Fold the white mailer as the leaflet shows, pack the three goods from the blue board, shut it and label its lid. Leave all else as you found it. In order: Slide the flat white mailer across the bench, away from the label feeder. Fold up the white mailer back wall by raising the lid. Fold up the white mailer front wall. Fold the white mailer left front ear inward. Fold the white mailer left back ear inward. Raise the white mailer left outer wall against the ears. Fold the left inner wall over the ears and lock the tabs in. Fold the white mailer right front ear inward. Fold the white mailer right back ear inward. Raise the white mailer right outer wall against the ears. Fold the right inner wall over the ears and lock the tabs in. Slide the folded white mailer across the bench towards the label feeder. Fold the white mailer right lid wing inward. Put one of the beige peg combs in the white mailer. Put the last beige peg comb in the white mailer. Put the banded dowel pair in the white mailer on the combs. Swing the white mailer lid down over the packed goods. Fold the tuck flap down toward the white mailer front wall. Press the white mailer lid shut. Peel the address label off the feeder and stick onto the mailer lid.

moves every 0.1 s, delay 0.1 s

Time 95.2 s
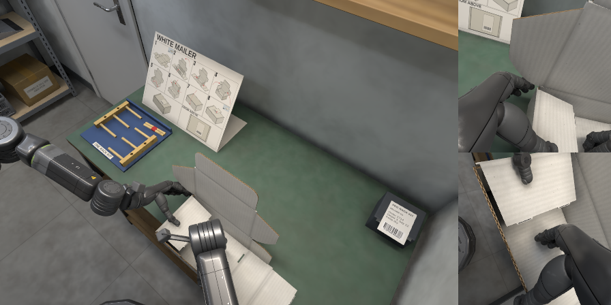C553 R486704303492588453507548588096t515491623i521605625m504607625r488607622l472604602e506654228 L468697343569566471474485405096t518510622i520396625m504394625r487393621l472397603e359642363

Lt491497500
Lt491497500
Lt490497500
hold
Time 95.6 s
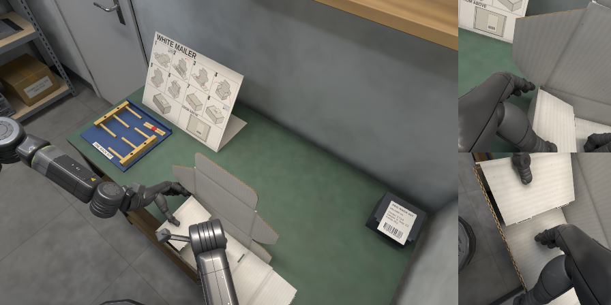C553 R486704303492588453507548588096t515490623i521605625m504607625r488607622l472604602e506654229 L468697343570566472476485404096t517509623i521398625m504394625r487393621l472397603e359642363

hold
Lt490498500
Rm502515497
hold
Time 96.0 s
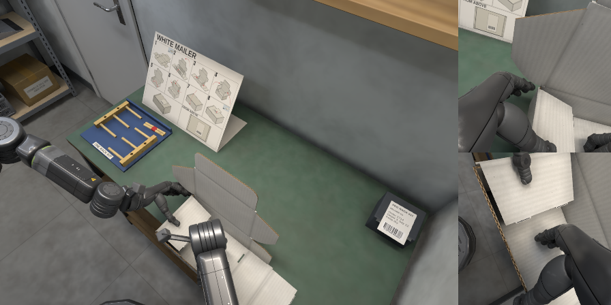C553 R486704303492588453507548588096t515490623i521605625m504607625r488607622l472604602e506654229 L468697343570566472476485404096t516509623i521398625m504394625r487393621l472397603e359642363

hold
Lt491497499
hold
hold
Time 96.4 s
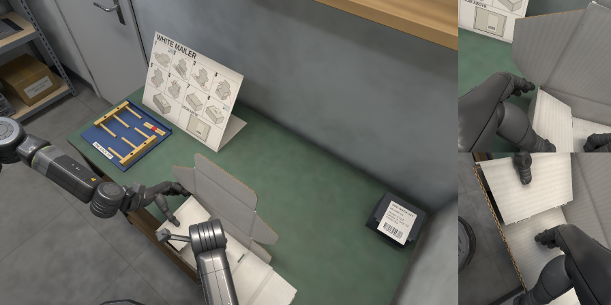C553 R486704303492588453507548588096t515490623i521605625m504607625r488607622l472604602e506654229 L468697343570566472476485404096t515509623i521398625m504394625r487393621l472397603e359642363

Rm502514497
Rt498503500
hold
Lt491497500
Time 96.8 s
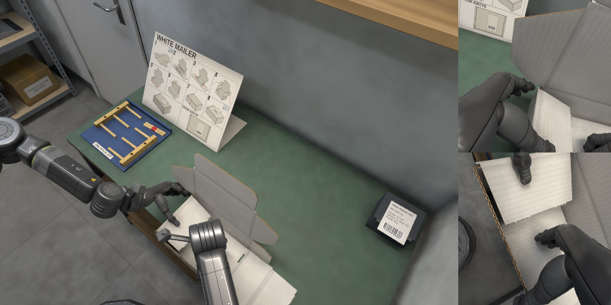C553 R486704303492588453507548588096t515491623i521605625m504607625r488607622l472604602e506654229 L468697343570566472476485404096t515508623i521398625m504394625r487393621l472397603e360642363

hold
Rm502514498 Lt492497500
hold
hold
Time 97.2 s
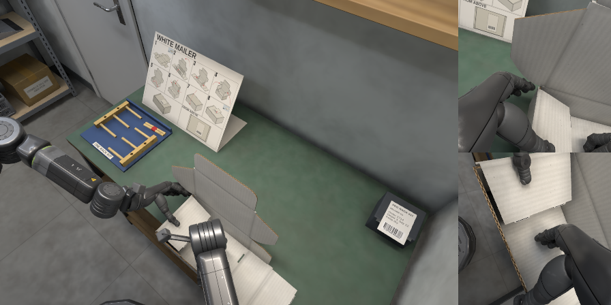C553 R486704303492588453507547588096t515491622i521605625m504607625r488607622l472604602e506654229 L468697343570566472476485404096t514508623i521398625m504394625r487393621l472397603e360642363

Lt493498500
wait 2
R500495496
R500480495497501503500t497502501 Lt494498499
R494471498503507507500t499500501m502511497e503490491 Lt494498499
R485469500510514509500t501497501m499493501e504492481
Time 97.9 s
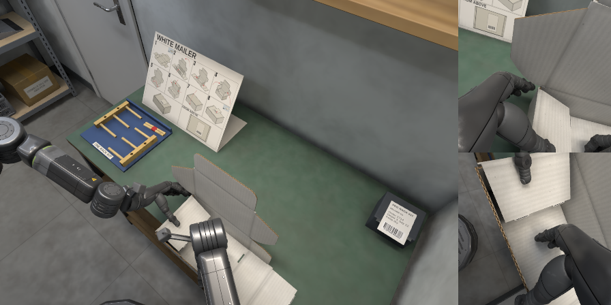C553 R486701302491587452507549587096t513493623i521605625m506619624r488607622l472604602e507653228 L468697343570566472476485404096t514510623i521398625m504394625r487393621l472397603e359642363

R479472499514518511500t502496500m498487502e504497475 Lt492497500
R478476499515519511500t502496500m498488502e503501473 Lt492497500
R478480500515519512500e501503474 Lt493497500
R477484502515519512500 Lt495498500
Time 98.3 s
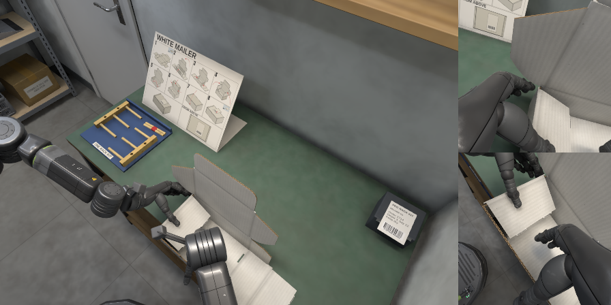C553 R479691302471591471521536591096t515489623i521605625m504609625r488607622l472604602e508651219 L468697343570566472476485404096t514509623i521398625m504394625r487393621l472397603e359642363

R475491503515519512500m500499500
R473499504515519511500 Lt497498500
R472502505515519511500 Lt498499500
R472505505514518511500 Lt498499499
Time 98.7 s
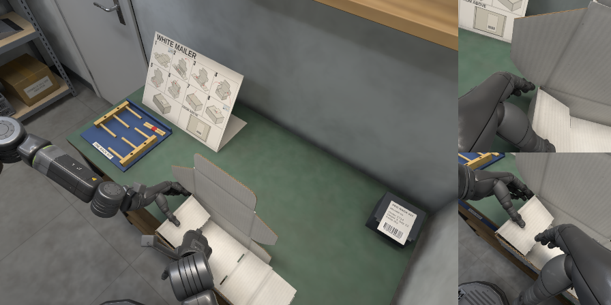C553 R468687305452588501540521589096t515488623i521605625m504607625r488607622l472604602e508654209 L468697343569566472476485404096t515509623i521398625m504394625r487393621l472397603e359642363

R477509504511513508500
R484515504507508505500 Lt496498500
R490519504 Lt497498501
R493519504
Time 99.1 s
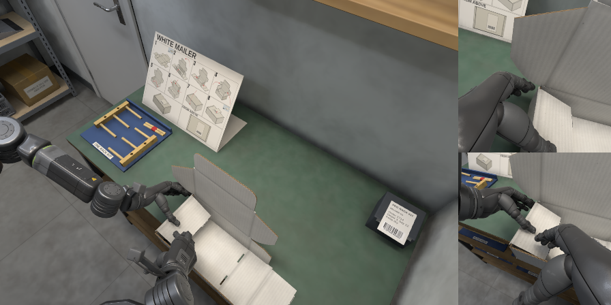C553 R459690307445580523554513583096t515488623i521605625m504607625r488607622l472604602e506660205 L468697343569566472476485404096t516509622i521398625m504394625r487393621l472397603e359642363

R496512503 Lt496497500
R498505501
hold
hold
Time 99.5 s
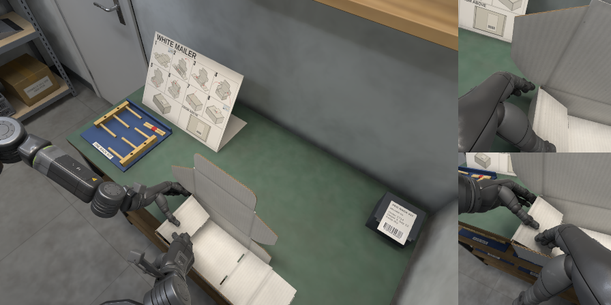C553 R458695309445580524555513583096t515488623i521605625m504606625r488607622l472604602e506663206 L468698343569566472476485404096t515509623i521398625m504394625r487393621l472397603e359642363

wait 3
R498500500
hold
Rm499500501
hold
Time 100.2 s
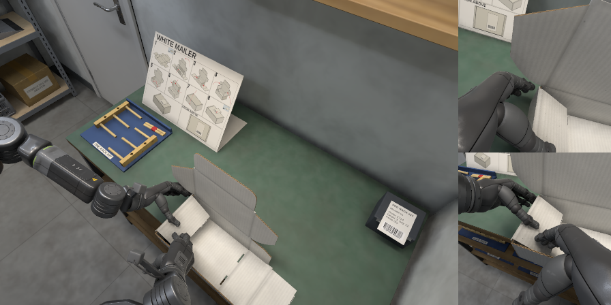C553 R458695309445580524555513582096t515488623i521605625m504606625r488607622l472604602e506663206 L468698343569567472476485404096t515509622i521398625m504394625r487393621l472397603e359643363

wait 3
Rm499500500
hold
hold
Rm500500499
hold
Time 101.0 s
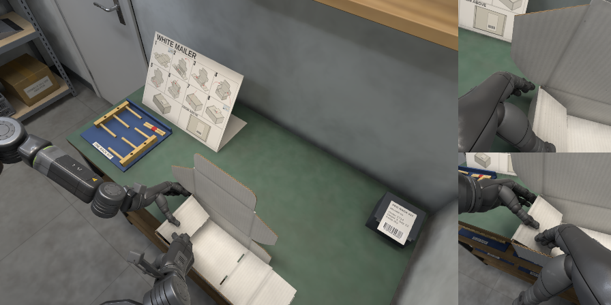C553 R458696309445580524555513583096t515488623i521605625m503607626r488607622l472604602e506663206 L468698343569567472476485404096t515509622i521398625m504394625r487393621l472397603e359643363

hold
Rm500499500
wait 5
Rm500499501
hold
hold
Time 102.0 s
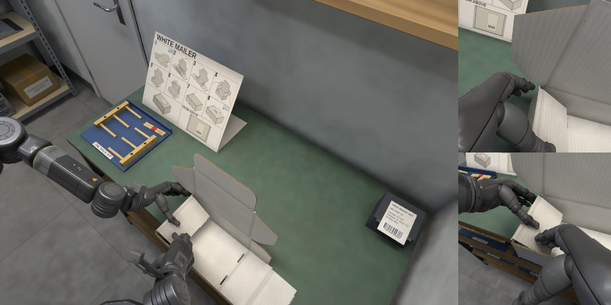C553 R458696309445580524555513582096t515488623i521605625m504606625r488607622l472604602e506663206 L468698343569567472476485404096t515509622i521397625m504394625r487393621l472397603e359643363

Rm501499500
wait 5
Rm500501500
hold
hold
L496495503494498500500t499487503i500504500m500505500r500505500l500504502
Rm499500500 L493490504488496501500t500482502i500509500m500511500r500511500l500509504e491489502
Rm499500500 L492486506484495502500t500483502i500509500m500512500r500512500l500510505
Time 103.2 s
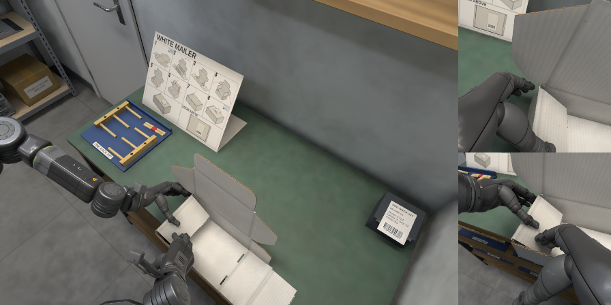C553 R458696309445580524555513582096t515488623i521605625m505606625r488607622l472604602e506663206 L468698343569566471477482404096t515507623i521399626m504395625r487394622l472398603e359642363

L489487504486497502500t500490500i500506499m500512500r500512500l500511503
L479489499495507502500t500494500i500507499m500512500r500512500l500506501
L469490495505519502500t500501500i500510500m500512500r500512500l500505501
L466492492513526502500t500501500i500509500m500505500r500505500l500503500e466482502
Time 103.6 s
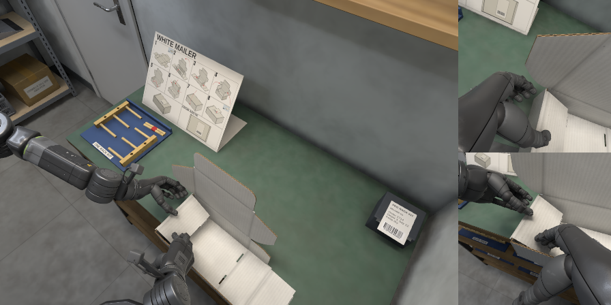C553 R458696309445580524555513583096t515488623i521605625m504606625r488607622l472604602e506663206 L463693344568562462479466408065t515489625i521409626m504410625r487410622l473413609e352638364

L471492492518527501500t500499500i500504500m500504500r500504500e472481500
L482493492522525499500t500498500i500502500l500502500e483485499
L492492493523524497500t500498500
L498494494524523497500t500494500i500504500m500502500
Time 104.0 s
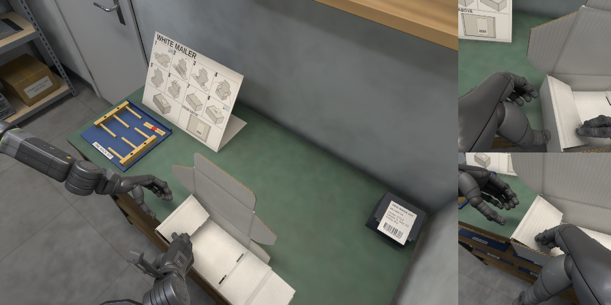C553 R458695309445580524555513582096t515488623i521605625m504607625r488607622l472604602e506663206 L451691341552573456448486415057t515489625i521418626m504417625r488417622l473416609e341631364

L500493495525522496500t500499500i500501500m500501500
L502493494525521496500t500495499i500503499m500502499
Rm500500501 L502494494526521496500t500502500i500499500m499500500
L504494494525521495500e503494499
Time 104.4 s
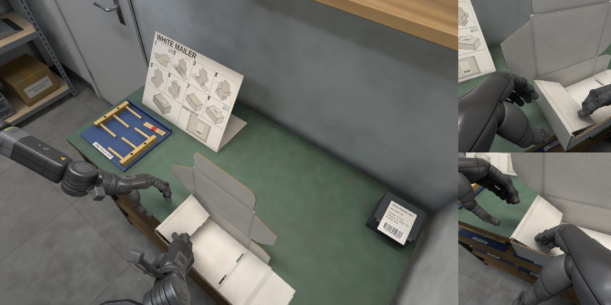C553 R458696309445580524555513583096t515488623i521605625m504607625r488607622l472604602e506663206 L451689340544584468425515436051t515486625i521420625m504419625r488418622l473416609e340628364

L505495494525521495500t500503500e504493498
L505495495525521495500
L506495496525521495500
L507497496524521495500
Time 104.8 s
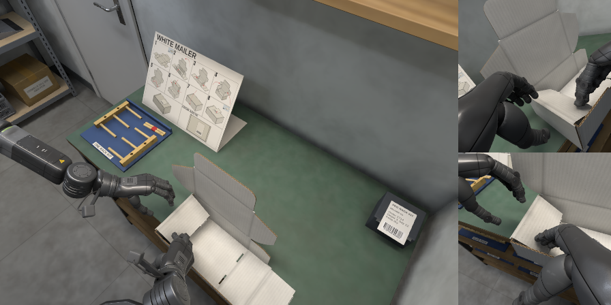C553 R458695309445580524555513582096t515488623i521605625m504607626r488607622l472604602e506663206 L453687338543589486412537469053t515487625i521419626m503419625r488418622l473416609e342626363

Rm500499499 L508497496524522495500
L509498497524522495500
L510498497524522495500
L511499497524521495500
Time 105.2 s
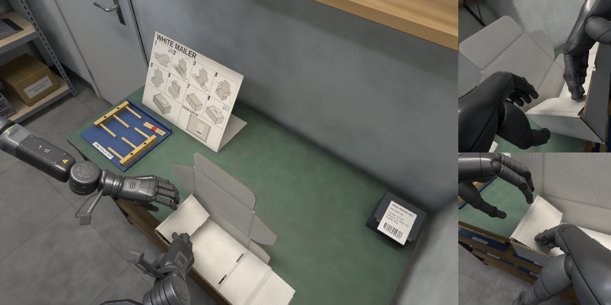C553 R458696309445580524555513582096t515488623i521605625m504606625r488607622l472604602e506663206 L457686338548588505413547516054t515487624i521419626m503419625r488418622l473416609e346625363

L511500497524521494500
Rm499500500 L511504499522520495500
L511510500519518496500
Rm499499501 L512521502512512497500
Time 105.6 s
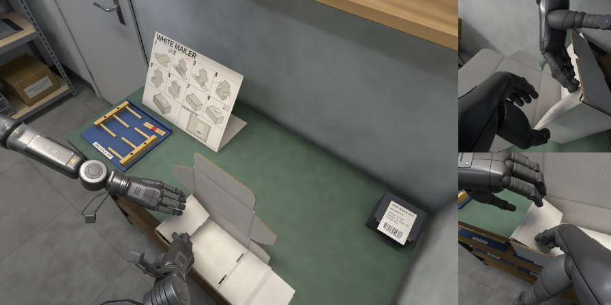C553 R458696309445580524555513582096t515488623i521605625m504606625r488607622l472604602e506663206 L462687337556581516424542550054t515487624i521419626m503419625r488418622l473416609e349626363

L512530503506505499500
L513529500504501502500
L513520496505500505500
L508510495
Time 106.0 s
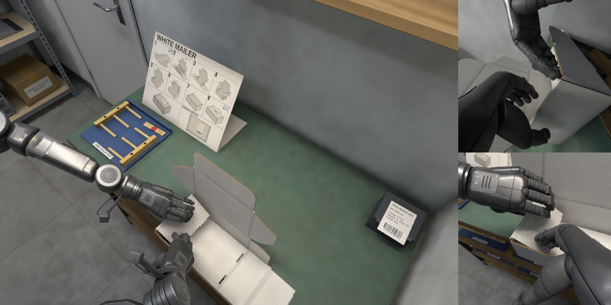C553 R458696309445580524555513582096t515488623i521605625m504606625r488607622l472604602e506663206 L467697338559579520431536563054t515488624i521419626m503419625r488418622l473416609e355634363

L503503497
L499500499
hold
hold
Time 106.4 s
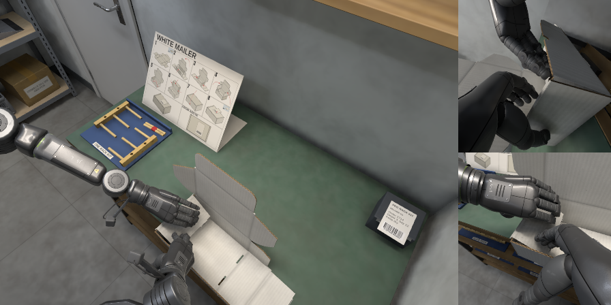C553 R458695309445580524555513583096t515488623i521605625m503606626r488607622l472604602e506663206 L470700337556580522430531564055t514489624i521419626m503419625r488418622l473416609e360632362

Rm501500500 Lt501498500
hold
L497498499
L496497498
Lt501498500
Lt501498500
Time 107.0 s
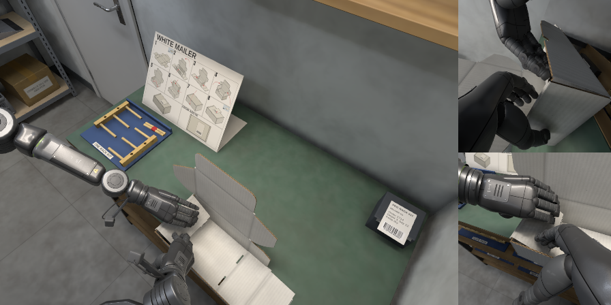C553 R458696309445580524555513582096t515488623i521605625m504606625r488607622l472604602e506663206 L469700337556580522430531564054t515488624i521419626m503419625r488418622l473416609e360632362

hold
hold
R503498500500501500500t500509502i500495501m500496500r500495500l500497502 L500502501504501503500t500499500i500504500m501505500r500504500l500504500
R507496499500502500500t500515502i500490501m500490500r500490500l500493504 L500506502508503506500i500505500r500505500
R510495498500503500500t500515501i500489500m500488500r500489500l500491504 L500506502509503507500t500501500i500505500m500505500r500505500l500504500
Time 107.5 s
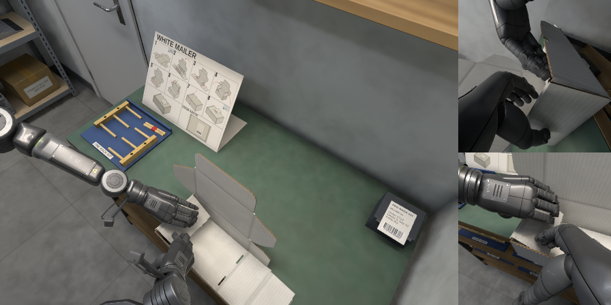C553 R458695309445580525555513582096t515489623i521603625m504605625r488606622l472604603e506663206 L469700337555580523430529565053t515487624i521420626m504420625r488419622l473417609e360631362

R511494497t500511500m500488500r500489500l501491504 L499508503509503507500i501500500m500505500r500505500l500504500
R516493492499502501500t500502499i500493499m500490500r500490500l501492503 L498507503509503507500i500499500m500505500r500505500l500504500
R523491486t500503500i500496500m500495500r500496500l500494502 L497507503509503506500m500505500r500505500l500504500
R527490480t500502500i500499500m500501500r500496500 L497506501508502505500m500505500r500505500l500504500
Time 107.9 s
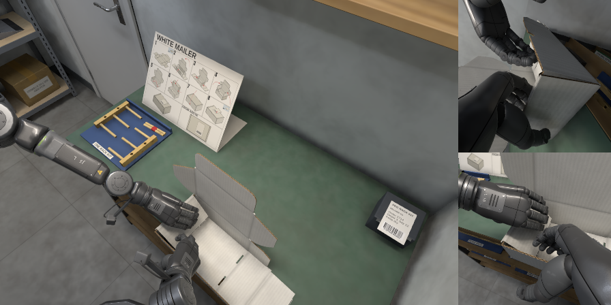C553 R463694307445580526558513580071t515505625i521591625m504591625r488591622l473593608e506661202 L469703338549582531431514571050t515488624i521420626m504427625r488425622l473423609e368621357

R527489479500499500500t500509500i500498500m500500499e497481468 L496505501507502504500t500492499i500504499m500502499r500502500l500504500
R527486479501500500500t500501500m500498500r500498500 L496503501505501503500t500491499r500501500
R528482478502501501500t500505500i500496500 L496502503504501502500t500491499i500505499m500501499r500501500l500503500
R528480477503501501500t500497500i500499500 L497501503t500493500i500505500m500502500r500502500
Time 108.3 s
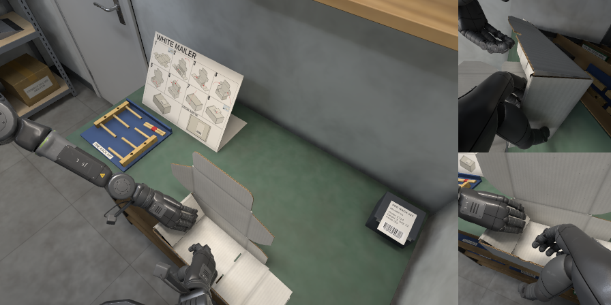C553 R475690299445579526558514580063t515510625i521587625m504589625r488588622l472589609e505654190 L468705339545581537432503573043t515484624i521422625m504430625r488429622l473427609e372616354

R527481478504502501500 L497501502502500501500t501493500i500507500m500503500r500503500l500502500
R522489485504503501500i500501500 L497501502t501493500i500507500m500503500l500502500
R516498492504504501500 Lt501491499i500509499m500505499r500503500l500503500
R512504497504504501500 L498501502t501490499i500509499m500505500r500503500l500504500
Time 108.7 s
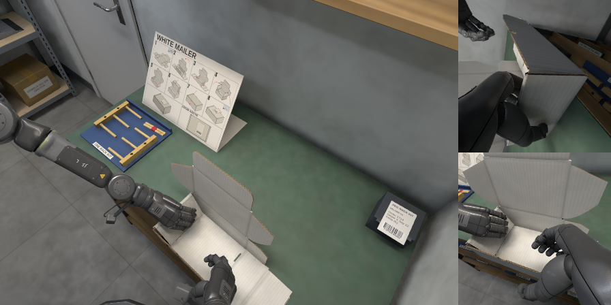C553 R486683291445577532561510579064t515508625i521586625m504587625r488588622l472589609e500648177 L467706340544581540432500574034t515478624i521426625m504432625r488432622l473430609e373615353

R511506498504504501500 Lt502489498i500509499m500505500r500503500
R512506498505504501500 L498500501t502488497i500508498m500505499r500503500l500503500
R512506498505505502500 L498500500t502487497i500508499m500506499r500504500l500504500
R510505497504504501500 L498499500t502488497i500508498m500506498
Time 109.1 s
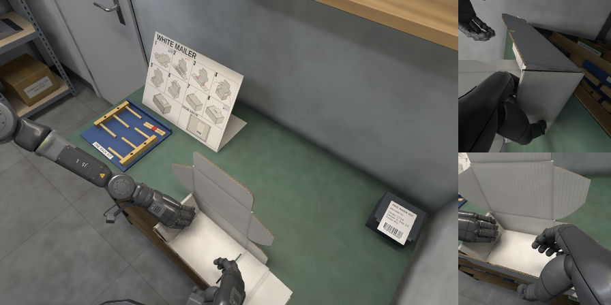C553 R491685291445574539564507576064t515507625i521587625m504587625r488588622l472589609e499648174 L467706341543581540432500574023t515473623i521432625m504437625r488436622l472434609e373615353

R508504497504504501500 Lt502488497r500503500
R507503498503503501500 L498498501t502486496i500509498m500507498r500502500l500502500
R507503499503503501500 L498497501t502484496i500510498r500502500
R508503499503503501500 L498497501t502483496m501507498
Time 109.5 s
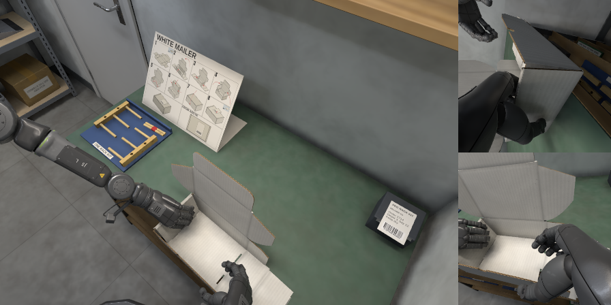C553 R495687290446570547568504573064t515507625i521587625m504587625r488588622l472589609e498647171 L466706341543581540432500574020t516471623i521434625m504438625r488440622l472438609e372615354

R507503498503503501500 L498497500t502482495i499511497m501508498r500502500l500502500
R504502498502502500500 Lt502480494i499513496m501509497r500502500l500503500
Lt502479493i499514496m500511496r500502500
Lt502477492i500514496r500502500
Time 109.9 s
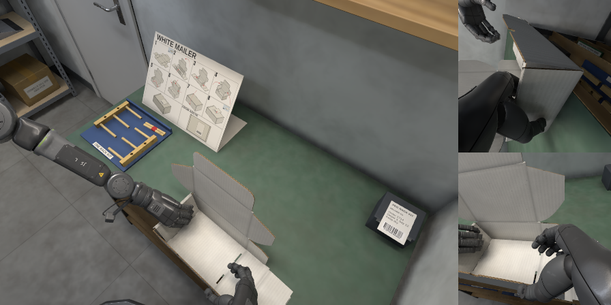C553 R498689289447568551571502571064t515507625i521587625m504587625r488588622l472589609e497647170 L466706341544581540432500574019t516470624i521435625m504439625r488442622l472440609e372615354

hold
hold
hold
hold
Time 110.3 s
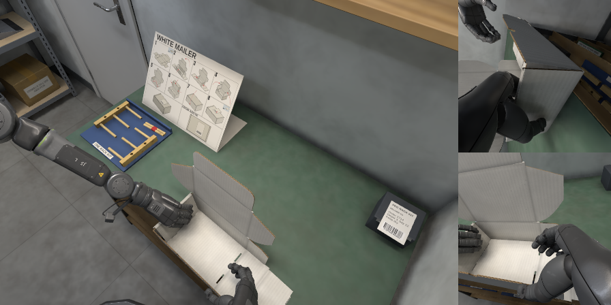C553 R498689289447568551571502571064t515507625i521587625m504587625r488588622l472589609e497647170 L466706341544581540432500574018t516471624i521435625m504440625r488443622l472441609e372615354

R498498501
hold
hold
R498498500
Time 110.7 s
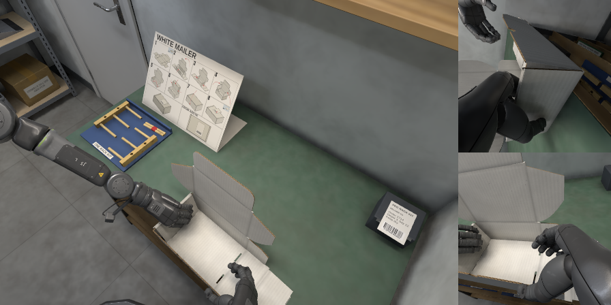C553 R498689290447568551571502571064t515507625i521587625m504587625r488588622l472589609e497647170 L466706341544581540432500574018t516470624i521436625m504440625r488443622l472441609e372615354

hold
hold
L499498500
Lt502477492i499513496m501510496l500501500
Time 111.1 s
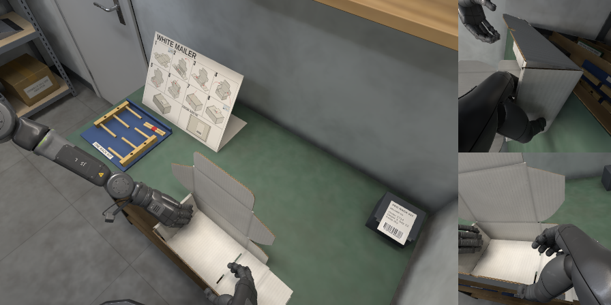C553 R498688290447568551571502571064t515507625i521587625m504587625r488588622l472589609e497647170 L466706341544581540432500574017t516470624i521436625m504440625r488443622l472441609e372615354

L499497500
hold
hold
L499498500
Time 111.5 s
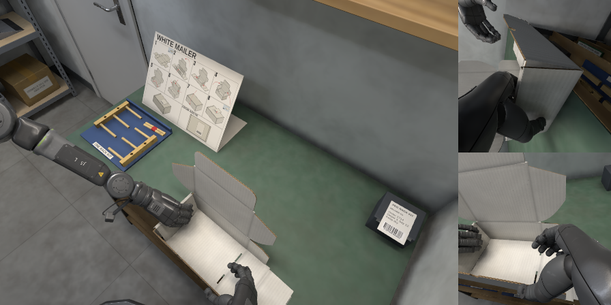C553 R498688290447568551571502571064t515507625i521587625m504587625r488588622l472589609e497647170 L466705341544581540432500574015t516469624i521437625m504441625r488443622l472442609e372614353

hold
hold
hold
L498498500t501478492m501510495
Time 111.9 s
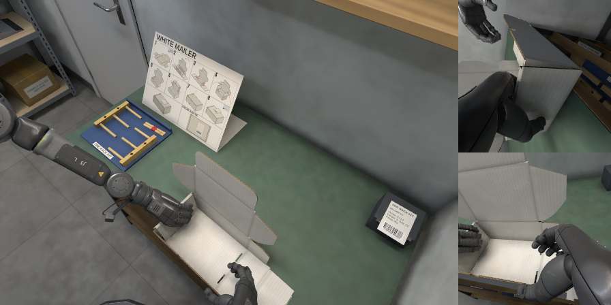C553 R498688290447568551571502571064t515507625i521587625m504587625r488588622l472589609e497647170 L466705341544581540432500574014t516469623i521438625m504441625r488443622l472442609e372614353

hold
hold
L499498500
hold
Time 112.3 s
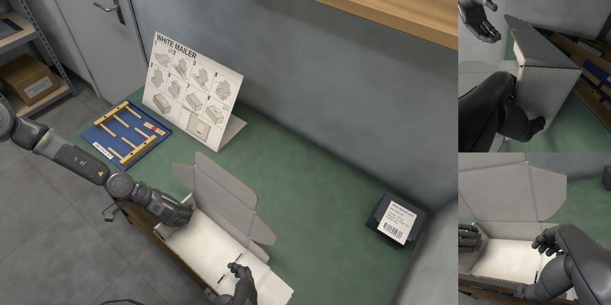C553 R498688290447568551571502571064t515507625i521587625m504587625r488588622l472589609e497647170 L466705341544581540432500574013t516468623i521438625m505441625r488443622l472442609e372614353

L499497500
hold
hold
hold
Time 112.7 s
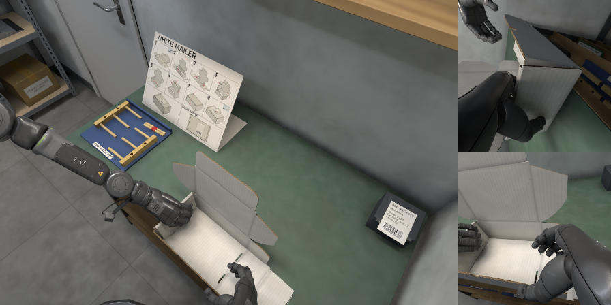C553 R498688290447568551571502571064t515507625i521587625m504587625r488588622l472589609e497647170 L466704341544581540432500574013t515468623i521438625m505442625r488443622l472442609e372614353

L498498500499500499500
L498498500497500497500
L498497500496500496500
L498497501496500496500t502478492m500511495r500501500
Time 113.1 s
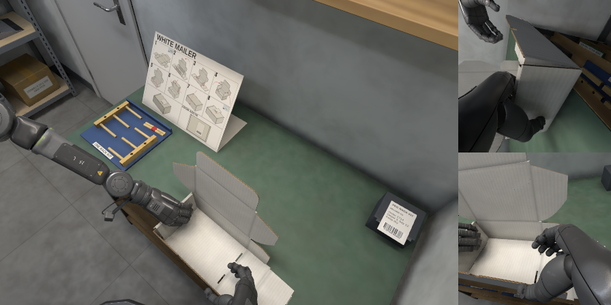C553 R498688290447568551571502571064t515507625i521587625m504587625r488588622l472589609e497647170 L466704341545581538432502574012t515467623i521439625m505442625r488443622l472442609e371615354

L499497500498500497500t503475490i499512495m500512494r500505498
Lt504472488i499514494m500513493r501506498
Lt504472487i500515494m500514493
Lt503473488i500515495m500515493r501505498l500501500
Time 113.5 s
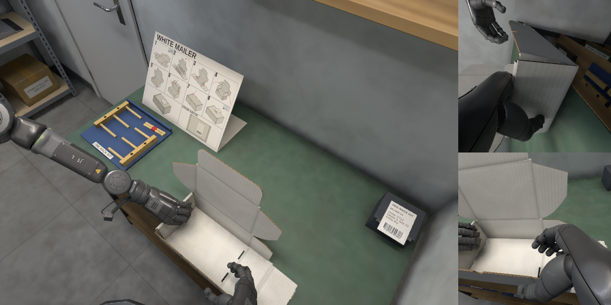C553 R498688290447568551571502571064t515507625i521587625m504587625r488588622l472589609e497647170 L466704341548580536433507573006t516463622i520441624m505443624r487445621l472442609e368619357

Ll500502500
L498498500499500499500
hold
L498499500
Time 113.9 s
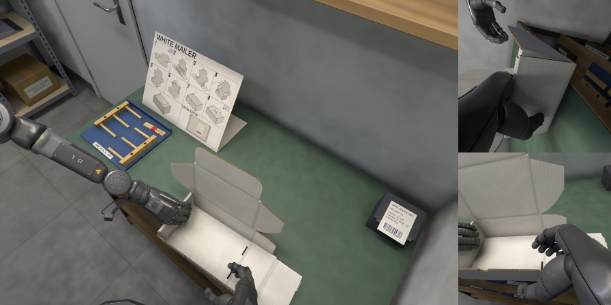C553 R498688290447568551571502571064t515507625i521587625m504587625r488588622l472589609e497647170 L466704341548580536432507573003t516462622i521443624m505445624r488446621l472444609e367619357

hold
L499502500501500500500t501480491i500510496m500511495l500501500
L499506500502500501500t500485495i500507498m500509496r500502499
L499511500502500502500t500488496i500505498
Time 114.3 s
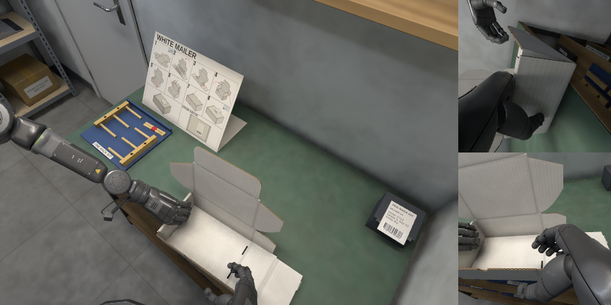C553 R498688290447568551571502571064t515507625i521587625m504587625r488588622l472589609e497647170 L466704341548580536433508573004t516463622i521443624m504445624r488446621l472444609e367619357

L499513499502500502500t500491497
L499514499502500503500t499492497i500503499m501508496r500501500
L499518499502500503500t500493498i500502500r500499500
L499519500502500503500t501493498i500501500m500506497
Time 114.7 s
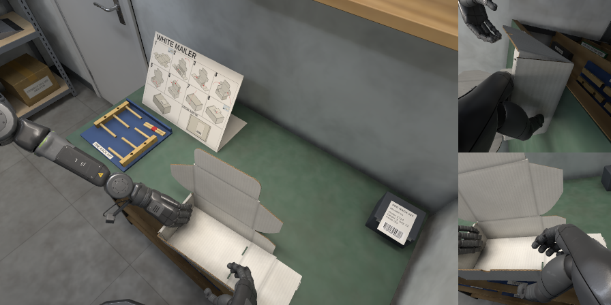C553 R498688290447568551571502571064t515507625i521587625m504587625r488588622l472589609e497647170 L466707341546580538432503573005t515464623i521443624m504446624r488447620l472445609e371619356

Lt502491497i500502499m500502500
L498518501t502491498r500499501
L498517501t502492498r500499501
Lm500502499
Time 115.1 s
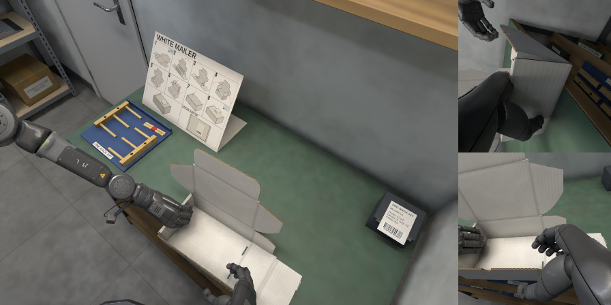C553 R497688289447568551571502571064t515507625i521587625m504587625r488588622l472589609e497647170 L466708341544582538432502573006t514465623i521443624m504446625r488446621l472445609e372618355

hold
Lr500501500
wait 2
R502500502
R503501503
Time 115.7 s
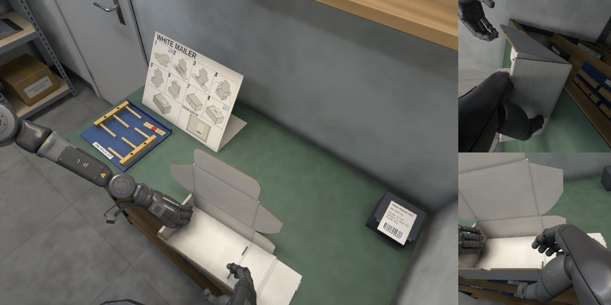C553 R497688289447568551571502571064t515507625i521587625m504587625r488588622l472589609e497647170 L466708341543582537432502573006t514465623i521443624m504446625r488446621l472445609e372618355

Lt502493498i500501500
hold
hold
L499509500505501502500t502490497i500503499m500503499r500501500
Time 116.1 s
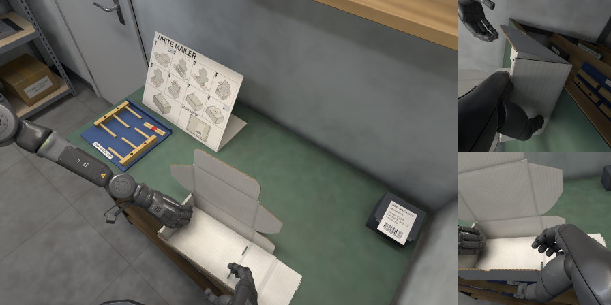C553 R498688289447568551571502571064t515507625i521587625m504587625r488588622l472589609e497647171 L466708341543582537432502573006t514465623i521442624m504446625r488446621l472445609e372618355

R500500503 L498502500506501503500t503483494i499507498m500505498r500502499
R498501505 L492500506506504502500t503482493i499508497
R495502507 L484500513504507500500t503481493i499510497m500507497l500502500
R491503509 L478500521503509500500i500511496m501508497
